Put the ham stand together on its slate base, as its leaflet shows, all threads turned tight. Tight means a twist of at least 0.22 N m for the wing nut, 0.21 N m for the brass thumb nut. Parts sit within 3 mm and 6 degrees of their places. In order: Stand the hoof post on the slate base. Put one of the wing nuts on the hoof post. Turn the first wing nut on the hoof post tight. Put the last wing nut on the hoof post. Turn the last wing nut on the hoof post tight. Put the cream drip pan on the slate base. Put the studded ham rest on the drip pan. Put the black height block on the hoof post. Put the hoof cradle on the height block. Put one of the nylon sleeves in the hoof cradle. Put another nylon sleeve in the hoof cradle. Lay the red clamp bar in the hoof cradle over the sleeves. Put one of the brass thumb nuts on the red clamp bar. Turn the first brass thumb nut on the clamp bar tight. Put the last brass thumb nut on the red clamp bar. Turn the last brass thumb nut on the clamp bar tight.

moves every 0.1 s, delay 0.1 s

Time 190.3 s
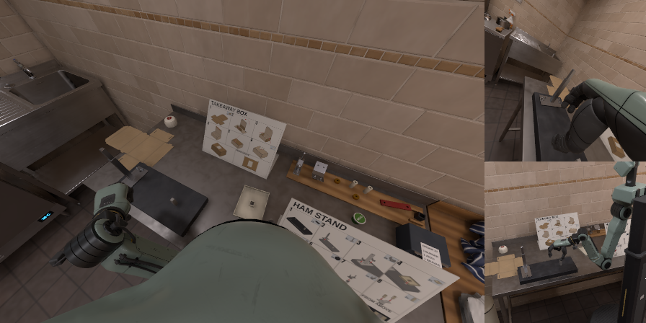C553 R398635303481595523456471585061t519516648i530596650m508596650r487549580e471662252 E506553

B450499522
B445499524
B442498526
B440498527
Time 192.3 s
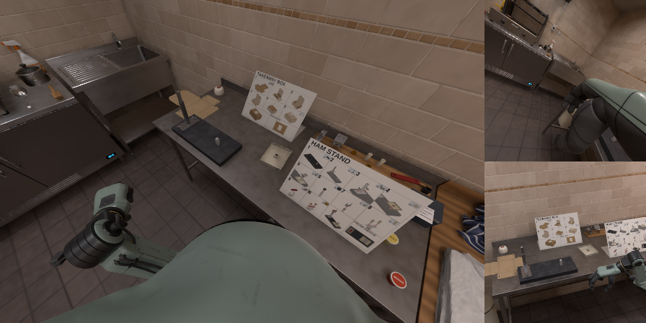C553 R398635303481595524456470585061t519516648i530596650m508596650r487549580e471662253 E506553

R501500502 B538498455
B543498449
R501500501500500500500 B547497445
R501500501 B550497440
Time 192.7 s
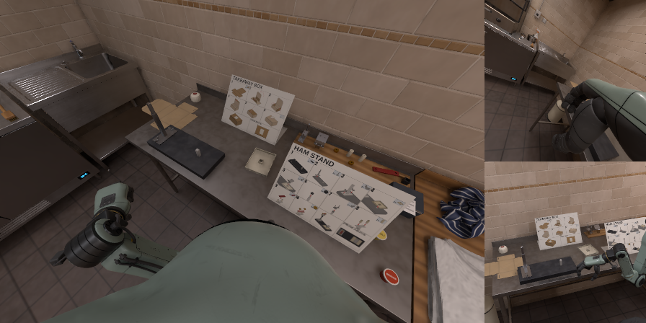C553 R398635303481595523456470585061t519516648i530596650m508596650r487549580e471662252 E506553

B552497438
B553497437
B553497437
B551497438
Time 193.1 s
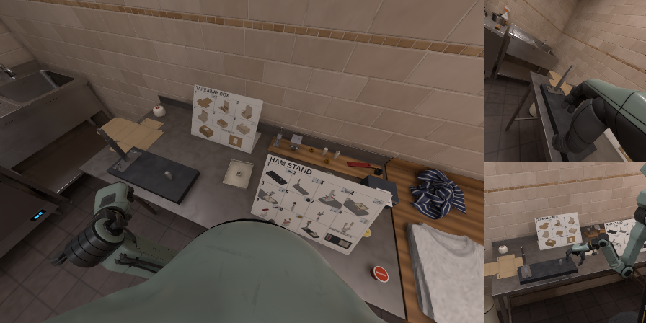C553 R398635303481595524456470585061t519516648i530596650m508596650r487549580e471662252 E506553

B548497441
B545497445
B541498451
B535498458
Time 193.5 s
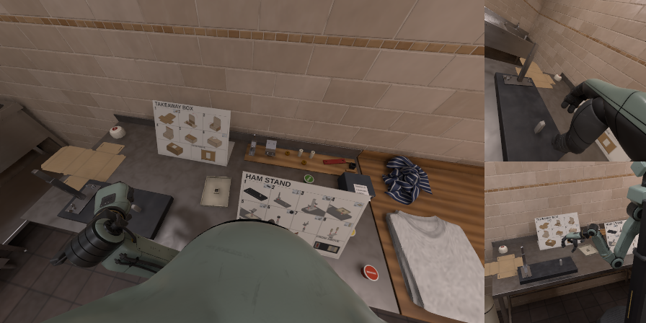C553 R398635303481595523456470585061t519516648i530596650m508596650r487549580e471662252 E506553

B530498465
R500499498 B523499473
B515499483
R499499497 B508499490
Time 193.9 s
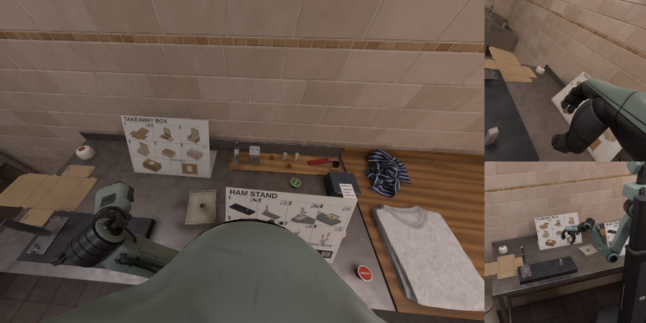C553 R398635303481595523456471585061t519516648i530596650m508596650r487549580e471662252 E506553

hold
hold
hold
hold
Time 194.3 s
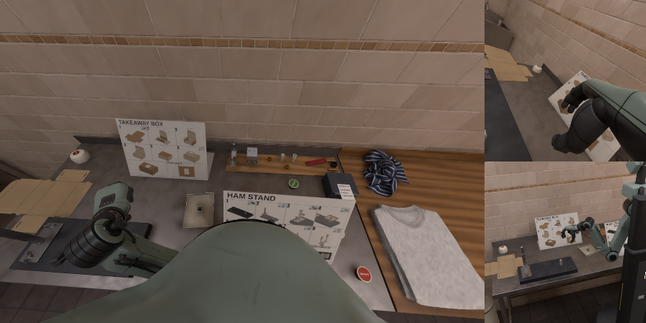C553 R398635303481595524456470585061t519516648i530596650m508596650r487549580e471662252 E506553

B500500500 E502500
E518500
E544500
E566500
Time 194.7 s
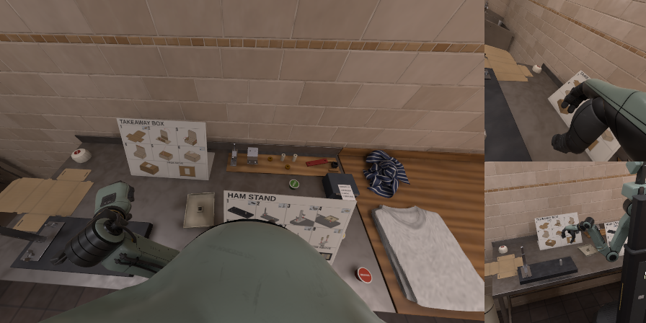C553 R399635305481595524457470585061t519516648i530596650m508596650r487549580e471662253 E507553

E568500
E549500
hold
hold
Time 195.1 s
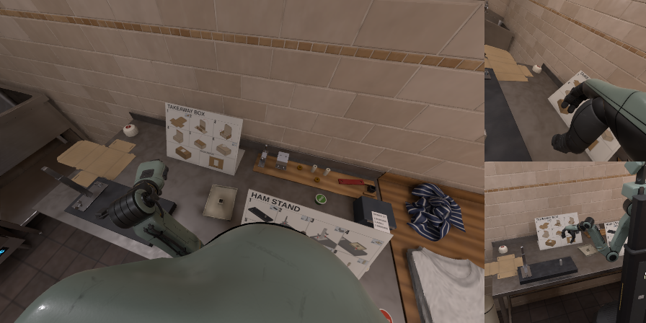C553 R422635329488595528481470594061t519516648i530596650m508596650r487549580e478662259 E522553

hold
hold
hold
hold
R509504503499502500500
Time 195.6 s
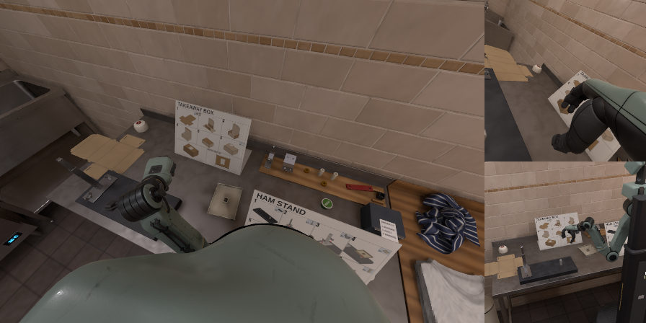C553 R426635331489595528484470594061t519516648i530596650m508596650r487549580e479662260 E524553

R519508507498504500500
R528512512496507500500
R535515515495509499500
R540518516494510498500
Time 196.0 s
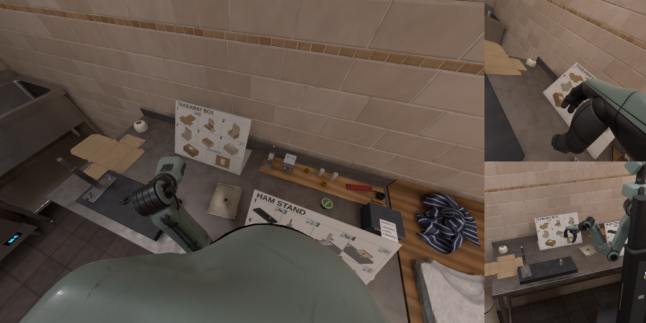C553 R435639335491596525492475596061t519516648i530596650m508596650r487549580e483663260 E524553

R542520517493511497500
R542522517492512495500
R541524516491511493500
R539527511492510493500
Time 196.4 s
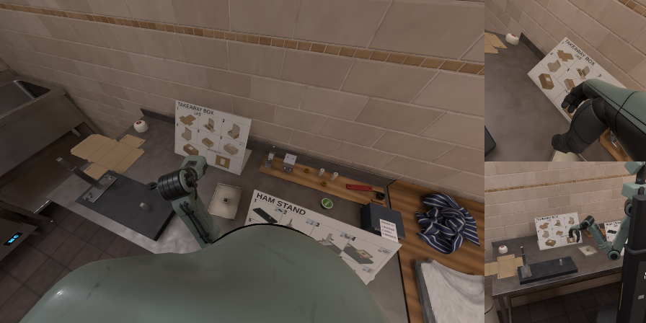C553 R454649342500599514507486599061t519516648i530596650m508596650r487549580e489664261 E524553

R539528502493509493500
R537527488494507494500
R534524477495506495500
R529520472496505497500
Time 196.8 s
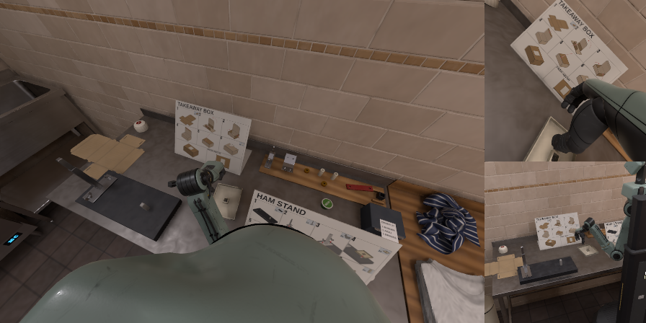C553 R471661339509600502518496598061t519516648i530596650m508596650r487549580e495665257 E524553

R524518473497504498500
R516516482498503499500
R508513490
R503508496499501499500
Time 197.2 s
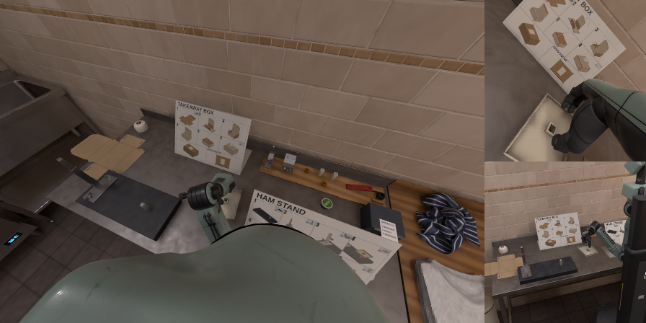C553 R480669330511599498524499597061t519516648i530596650m508596650r487549580e503667245 E524553

hold
hold
hold
R500507500t500502500i500498500m500498500
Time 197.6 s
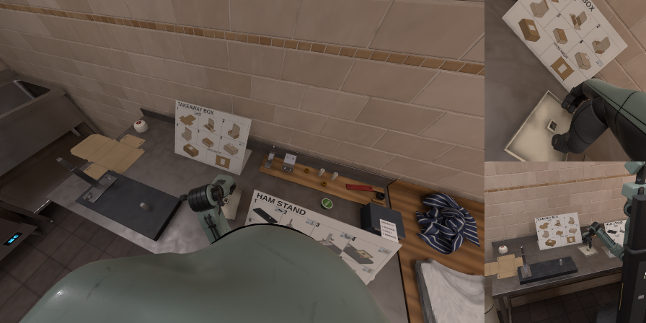C553 R481670329512599497524500597061t519516648i530596650m508596650r487549580e505667242 E524553

R499514499t500506500i500495500m500495500
R499517499499499500500m500495500
R500517500i500495500m500495500
R500516500t500504500i500495500m500495500
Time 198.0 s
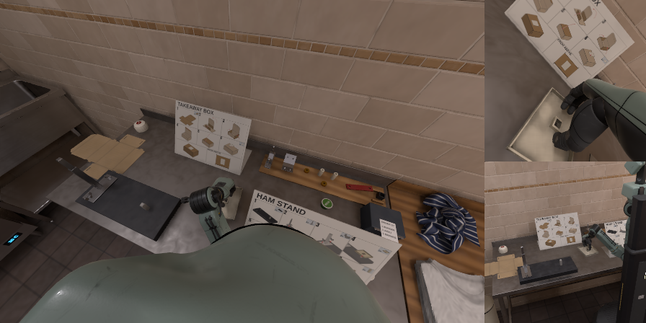C553 R480676329512599496523501597051t519521648i530592650m508591650r487549580e506667240 E524553

R500513499i500495500m500495500
R500507500t500503500i500495500m500495500
Rt500503500i500495500m500495500
Rt500504500i500495500m500495500
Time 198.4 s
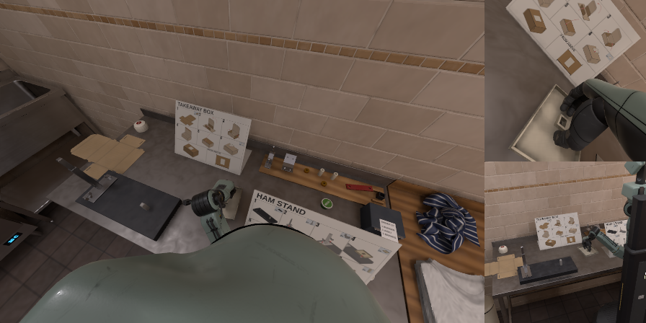C553 R480680329512599497523500597042t519524648i530587650m508585650r487549580e508667237 E524553

Rt500504500i500495500m500495500
Rt500504500i500495500m500495500
Rt500504500i500494500m500495500
Rt500504500i500494500m500494500
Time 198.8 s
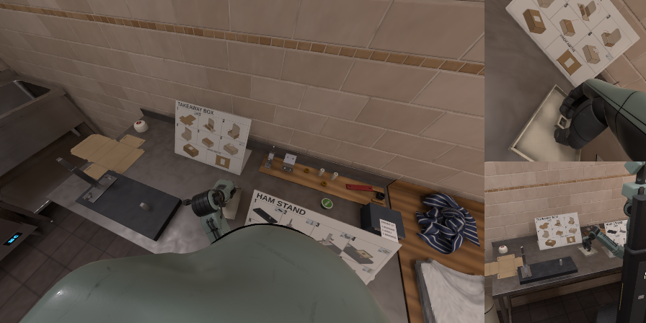C553 R480680329512599497523500597033t519529648i530582650m508579650r487549580e508666237 E524553

Rt500504500i500494500m500494500
Rt500504500i500494500m500494500
Rt500499500i500493499m500499499
Rt500499500i500493499
